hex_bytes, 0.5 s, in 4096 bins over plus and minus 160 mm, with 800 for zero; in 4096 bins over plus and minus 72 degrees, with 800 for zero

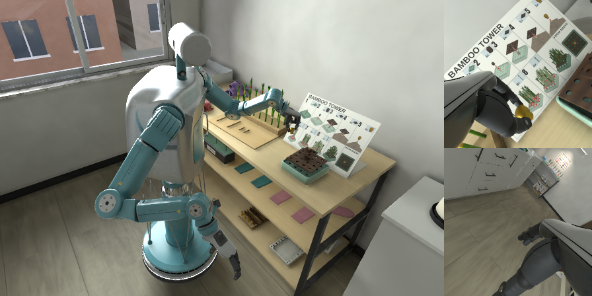R 27 821 523, -1 100 -1, 72 0 -69, 96, tips 15 -12 123, 21 106 124, 4 106 125. L 384 730 1232, 11 99 -2, -92 10 -38, 11, tips 15 -29 124, 16 -65 125, 6 -45 63. Base. Camera 879, 1 57 82, 100 -2 0

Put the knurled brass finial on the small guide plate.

800800800800800800000800800800800800800800800800D7B7C362E7857B686EFFF800800800800800800800800800800800800
